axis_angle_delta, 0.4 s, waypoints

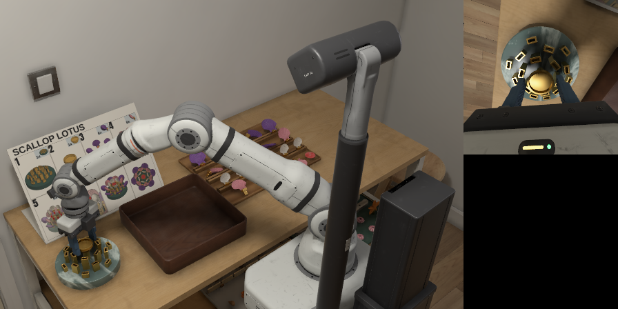R 542 445 90, 0 -1 -100, 35 -94 1, 55. Base. Camera -575 844 1205, 62 -52 -59, -64 -77 0

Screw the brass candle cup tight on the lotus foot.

position: 0.0 0.0 0.0; rotation: 0.01 0.01 1.00 48.3
base: 0.0 0.0 0.0
